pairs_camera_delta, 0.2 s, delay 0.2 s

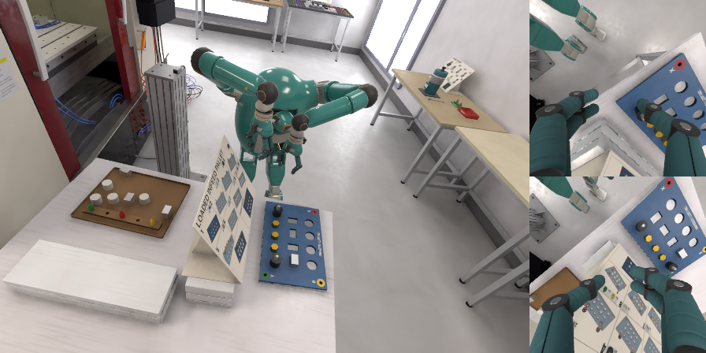R -28 -92 1018, -15 73 67, 73 54 -43, 35, tips 0 -26 145, 12 25 146, -12 26 146. L 103 -43 1234, -16 72 67, 67 58 -46, 53, tips 0 35 146, 12 -34 147, -12 -34 147. Base. Camera 969, 15 -73 -67

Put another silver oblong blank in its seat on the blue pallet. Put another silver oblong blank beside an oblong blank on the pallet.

R: position x=+1 y=+1 z=+0 rotation rx=+0.0 ry=-0.1 rz=+0.1 grip=+1 thumb thumb_x=+0 thumb_y=+0 thumb_z=+0 index index_x=+0 index_y=+0 index_z=+0 middle middle_x=+0 middle_y=+0 middle_z=+0 | L: position x=+1 y=+1 z=+0 rotation rx=+0.0 ry=-0.1 rz=+0.1 grip=+1 thumb thumb_x=+0 thumb_y=+0 thumb_z=+0 index index_x=+0 index_y=+0 index_z=+0 middle middle_x=+0 middle_y=+0 middle_z=+0 | base forward=-90 left=-22 turn_left=-4.6
